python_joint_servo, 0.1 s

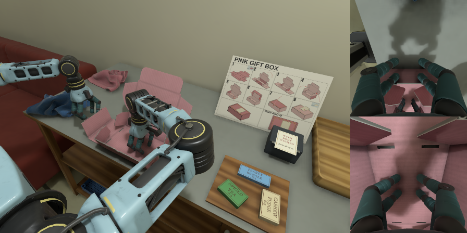R joints 94 19 -104 86 95 -77 -114, 486 -40 18, 0 0 -100, -100 0 0, 31, tips 19 -23 131, 19 24 131, -19 24 131, -19 -23 131. L joints 82 58 -82 100 93 -85 -138, 484 234 63, 0 -17 -99, 100 1 0, 37, tips 19 27 131, 19 -27 131, -19 -28 131, -19 28 131. Torso joints 603. Base. Camera 63 -389 614, 70 34 -63, 48 -88 5
right.servo_j([1.642, 0.334, -1.823, 1.498, 1.656, -1.347, -1.997])
right.gripper.move(0.031)
right.move_thumb(0.019, -0.023, 0.131)
right.move_index(0.019, 0.024, 0.131)
right.move_middle(-0.019, 0.024, 0.131)
right.move_ring(-0.019, -0.023, 0.131)
left.servo_j([1.439, 1.011, -1.437, 1.754, 1.628, -1.487, -2.403])
left.gripper.move(0.037)
left.move_thumb(0.019, 0.027, 0.131)
left.move_index(0.019, -0.027, 0.131)
left.move_middle(-0.019, -0.028, 0.131)
left.move_ring(-0.019, 0.028, 0.131)
torso.move(0.603)
base.move(0.000, 0.000, 0.000)

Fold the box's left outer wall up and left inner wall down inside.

right.servo_j([1.630, 0.332, -1.833, 1.497, 1.646, -1.333, -1.994])
right.move_thumb(0.019, -0.022, 0.131)
right.move_index(0.019, 0.026, 0.132)
right.move_middle(-0.019, 0.025, 0.132)
left.servo_j([1.502, 0.943, -1.432, 1.760, 1.664, -1.532, -2.320])
left.gripper.move(0.031)
left.move_thumb(0.019, 0.023, 0.130)
left.move_index(0.019, -0.022, 0.130)
left.move_middle(-0.019, -0.023, 0.130)
left.move_ring(-0.019, 0.022, 0.130)
torso.move(0.601)
